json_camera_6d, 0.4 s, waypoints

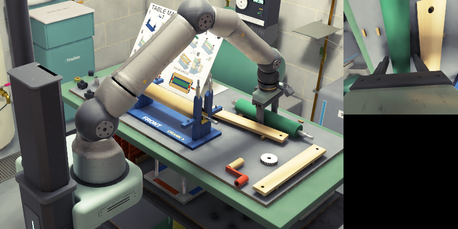R 327 9 1743, 9 81 58, -71 46 -53, 67. Base. Camera 904, 2 -87 -50
{"arm": {"position": [0.327, 0.009, 1.743], "rotation": [0.699, 0.369, -0.613, -0.710, 0.462, -0.532], "gripper": 0.067}, "base": [0.000, 0.000, 0.000]}

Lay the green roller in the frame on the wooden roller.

{"arm": {"position": [0.327, 0.009, 1.742], "rotation": [0.699, 0.368, -0.614, -0.710, 0.463, -0.531], "gripper": 0.027}, "base": [0.000, 0.000, 0.000]}
